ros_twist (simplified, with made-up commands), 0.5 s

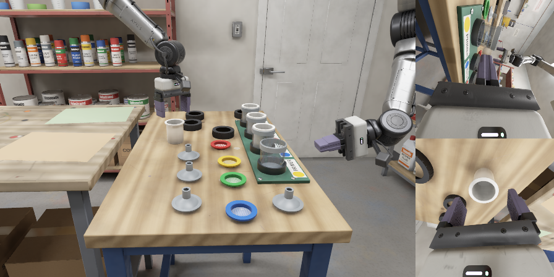R 25 -341 968, 0 0 -100, 62 -78 0, 82. L 237 54 932, 0 -97 -25, 0 -25 97, 0. Base. Camera 870 -251 1210, -93 2 -37, 2 100 0

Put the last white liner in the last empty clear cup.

right_twist: {linear: {x: 0.001, y: 0.002, z: -0.056}, angular: {x: 0.00, y: 0.00, z: 0.00}}
right_gripper: {position: 0.059}
left_twist: {linear: {x: 0.000, y: 0.000, z: 0.000}, angular: {x: 0.00, y: 0.00, z: 0.00}}
left_gripper: {position: 0.000}
cmd_vel: {linear: {x: 0.000, y: 0.000}, angular: {z: 0.000}}
